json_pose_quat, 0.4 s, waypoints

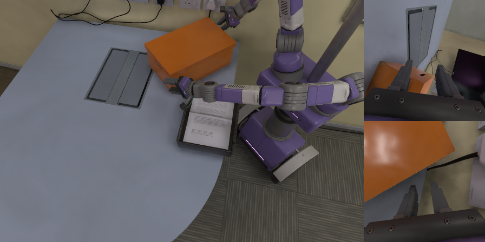R 136 -537 869, 24 -51 -82, -33 -84 43, 30. L 609 -308 904, 39 -83 -40, 25 -32 91, 49. Camera 926 325 1769, -26 -44 -86, -84 54 -2
{"right": {"position": [0.136, -0.537, 0.869], "rotation": [0.250, 0.946, -0.130, 0.161], "gripper": 0.030}, "left": {"position": [0.609, -0.308, 0.904], "rotation": [0.538, 0.808, 0.221, 0.097], "gripper": 0.049}}

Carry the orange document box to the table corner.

{"right": {"position": [0.134, -0.534, 0.915], "rotation": [0.245, 0.948, -0.133, 0.154]}, "left": {"position": [0.610, -0.302, 0.950], "rotation": [0.537, 0.808, 0.221, 0.096]}}
